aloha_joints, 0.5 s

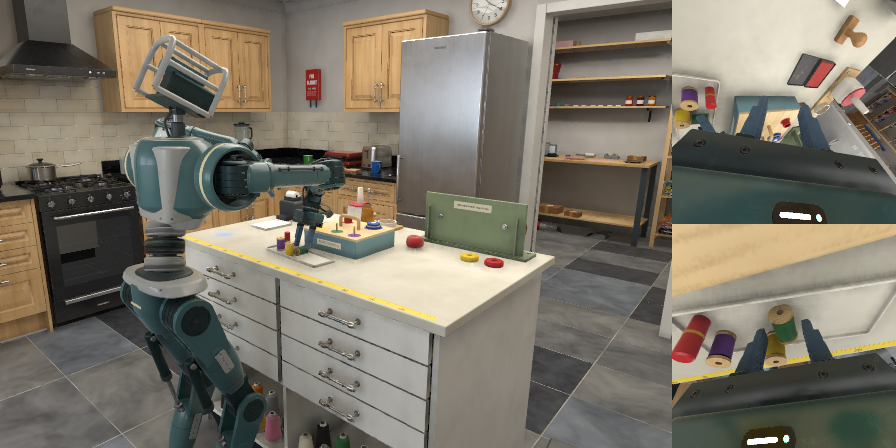R joints 88 15 -107 73 -70 84 55, 451 -57 41, -34 0 -94, 0 -100 0, 46. L joints 121 51 -124 108 -91 46 155, 544 198 199, 50 -26 -83, 87 19 46, 40. Torso joints 444. Base. Camera -676 -1271 512, 71 66 -23, 68 -73 0
[2.110, 0.891, -2.157, 1.878, -1.587, 0.799, 2.698, 0.37, 1.541, 0.260, -1.866, 1.282, -1.217, 1.467, 0.956, 0.42, 0.444, 0.000, 0.000, 0.000]

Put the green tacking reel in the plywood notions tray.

[2.110, 0.891, -2.157, 1.878, -1.588, 0.799, 2.698, 0.37, 1.506, 0.253, -1.880, 1.260, -1.238, 1.437, 0.946, 0.42, 0.444, 0.000, 0.000, 0.000]
